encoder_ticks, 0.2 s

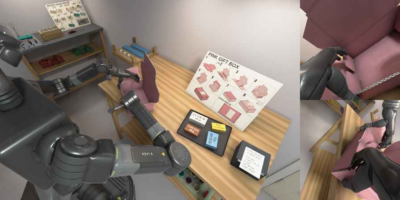R joints 55 39 -66 124 44 -70 13, 407 -55 863, 18 -10 -98, 51 86 0, 32, tips 15 22 125, 21 69 125, 4 69 126, -12 68 121, -27 66 110. L joints 45 29 -39 100 44 -68 8, 552 96 884, 14 -9 -99, -80 57 -17, 96, tips 15 23 117, 20 -114 119, 4 -121 116, -12 -113 118, -27 -107 100. Torso joints 275. Base. Camera 12 -473 1530, 56 41 -72, 58 -81 0
2670,2492,1296,3455,2550,1251,2197,32,15,22,125,21,69,125,4,69,126,-12,68,121,-27,66,110,2565,2375,1602,3188,2543,1279,2137,96,15,23,117,20,-114,119,4,-121,116,-12,-113,118,-27,-107,100,275,0,0,2048

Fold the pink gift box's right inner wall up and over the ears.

2670,2491,1296,3454,2551,1251,2196,31,15,22,124,21,68,125,4,69,126,-12,67,121,-27,66,110,2558,2378,1600,3188,2544,1279,2135,96,15,20,118,20,-111,120,4,-115,120,-12,-111,120,-28,-107,100,275,0,0,2048
